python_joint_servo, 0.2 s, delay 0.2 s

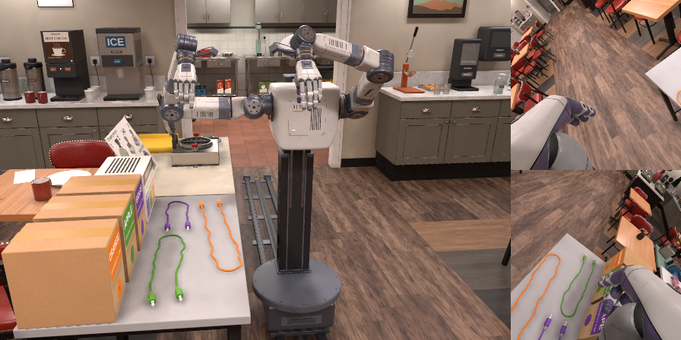R joints 12 89 46 109 96 -110 20, 352 -469 451, 0 0 -100, 100 0 0, 81, tips 15 -12 123, 18 106 124, 4 63 111, -12 65 115, -26 79 109. L joints 124 2 -81 76 -95 98 -107, 516 -98 474, 0 0 -100, -100 0 0, 96, tips 15 12 123, 21 -106 124, 4 -106 125, -13 -107 122, -28 -104 102. Torso joints 674. Base. Camera 1918 -373 739, -94 8 -33, 9 100 0
right.servo_j([0.211, 1.549, 0.794, 1.906, 1.675, -1.916, 0.340])
right.gripper.move(0.081)
right.move_thumb(0.015, -0.012, 0.123)
right.move_index(0.018, 0.106, 0.124)
right.move_middle(0.004, 0.063, 0.111)
right.move_ring(-0.012, 0.065, 0.115)
right.move_little(-0.026, 0.079, 0.109)
left.servo_j([2.170, 0.028, -1.415, 1.318, -1.655, 1.708, -1.861])
left.gripper.move(0.096)
left.move_thumb(0.015, 0.012, 0.123)
left.move_index(0.021, -0.106, 0.124)
left.move_middle(0.004, -0.106, 0.125)
left.move_ring(-0.013, -0.107, 0.122)
left.move_little(-0.028, -0.104, 0.102)
torso.move(0.674)
base.move(0.000, 0.000, 0.000)

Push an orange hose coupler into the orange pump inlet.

right.gripper.move(0.072)
right.move_index(0.016, 0.106, 0.124)
right.move_middle(0.006, 0.043, 0.075)
right.move_ring(-0.010, 0.039, 0.067)
right.move_little(-0.022, 0.039, 0.062)
